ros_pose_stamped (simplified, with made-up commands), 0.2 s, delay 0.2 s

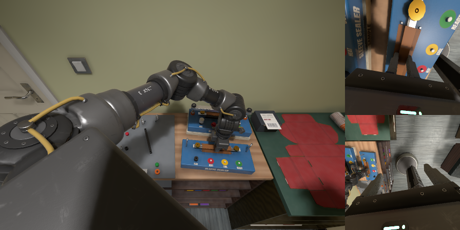R 370 -290 1365, 0 0 -100, -61 -79 0, 110. L 550 120 914, 0 0 -100, -83 -56 0, 22. Head 40 49. Camera 110 50 1600, 51 42 -75, 64 -77 0
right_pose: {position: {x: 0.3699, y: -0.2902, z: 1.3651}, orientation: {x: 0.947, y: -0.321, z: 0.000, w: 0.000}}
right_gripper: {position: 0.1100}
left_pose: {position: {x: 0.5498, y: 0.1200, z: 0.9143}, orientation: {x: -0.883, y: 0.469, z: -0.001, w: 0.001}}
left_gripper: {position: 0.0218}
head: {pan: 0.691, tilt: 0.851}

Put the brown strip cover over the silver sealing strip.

right_pose: {position: {x: 0.3703, y: -0.2901, z: 1.3651}, orientation: {x: 0.947, y: -0.321, z: 0.000, w: 0.000}}
left_pose: {position: {x: 0.5495, y: 0.1207, z: 0.9141}, orientation: {x: -0.883, y: 0.469, z: -0.001, w: 0.000}}
left_gripper: {position: 0.0368}
